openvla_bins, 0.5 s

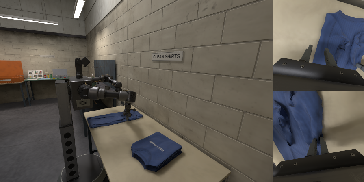R -115 339 1501, -9 85 51, 46 49 -74, 12. L -189 185 1736, 23 90 36, 49 21 -85, 41. Base. Camera 722, 2 -97 -24

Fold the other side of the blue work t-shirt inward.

126 128 132 129 128 128 9 128 128 128 128 128 128 95 128 128 128
